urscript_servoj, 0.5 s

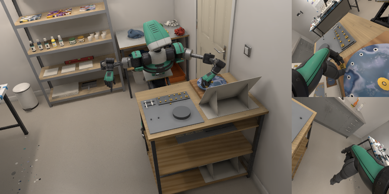R joints 118 106 -71 121 83 -90 32, 400 -475 178, 0 0 -100, 94 -35 0, 70, tips 15 -12 123, 16 102 125, 6 44 74, -10 40 66, -22 39 60. L joints 93 51 -55 69 111 -100 -67, 569 284 103, -1 0 -100, 1 100 0, 16, tips 15 -30 124, 24 -61 126, 6 -61 125, -10 -42 56, -22 -42 51. Torso joints 158. Base. Camera 2097 -416 1246, -80 10 -59, 21 97 -12
servoj([2.0595, 1.8569, -1.2342, 2.1057, 1.4459, -1.5645, 0.5544]) # right
rq_move(69) # right
set_thumb([0.015, -0.012, 0.123]) # right
set_index([0.016, 0.102, 0.125]) # right
set_middle([0.006, 0.044, 0.074]) # right
set_ring([-0.010, 0.040, 0.066]) # right
set_little([-0.022, 0.039, 0.060]) # right
servoj([1.6232, 0.8876, -0.9679, 1.2104, 1.9291, -1.7503, -1.1640]) # left
rq_move(212) # left
set_thumb([0.015, -0.030, 0.124]) # left
set_index([0.024, -0.061, 0.126]) # left
set_middle([0.006, -0.061, 0.125]) # left
set_ring([-0.010, -0.042, 0.056]) # left
set_little([-0.022, -0.042, 0.051]) # left
set_torso([0.158])
set_base([0.000, 0.000, 0.0000])

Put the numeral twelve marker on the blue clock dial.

servoj([2.0608, 1.8562, -1.2319, 2.1045, 1.4471, -1.5673, 0.5535]) # right
rq_move(70) # right
set_thumb([0.016, -0.012, 0.123]) # right
set_index([0.015, 0.105, 0.124]) # right
set_little([-0.021, 0.039, 0.060]) # right
servoj([1.7172, 0.8265, -1.0034, 0.8205, 1.8463, -1.8857, -1.4534]) # left
rq_move(250) # left
set_thumb([0.016, -0.042, 0.120]) # left
set_index([0.023, -0.053, 0.123]) # left
set_middle([0.005, -0.056, 0.123]) # left
set_ring([-0.011, -0.042, 0.056]) # left
set_little([-0.021, -0.042, 0.051]) # left
set_torso([0.157])
set_base([0.000, 0.000, -0.0003])
